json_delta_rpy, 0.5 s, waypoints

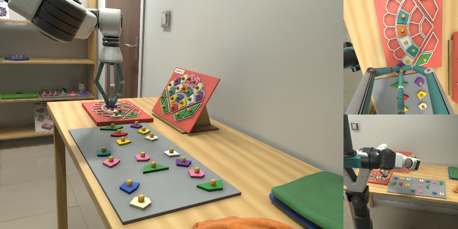R 554 -54 861, -1 0 -100, 74 -67 0, 8, tips 0 -8 199, 9 6 199, -10 6 199. Base. Camera 193 -1096 1125, 50 82 -26, 86 -50 6

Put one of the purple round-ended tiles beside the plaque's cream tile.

{"arm": {"position": {"x": 3.4, "y": 40.8, "z": -20.5}, "rotation": {"roll": 0.5, "pitch": -0.2, "yaw": -5.4}, "grip": 0.00, "thumb": {"thumb_x": 0.0, "thumb_y": 9.4, "thumb_z": -3.5}, "index": {"index_x": -14.8, "index_y": -7.3, "index_z": -6.0}, "middle": {"middle_x": 13.7, "middle_y": -7.9, "middle_z": -5.7}}, "base": {"forward": 0.0, "left": 0.1, "turn_left": 0.0}}
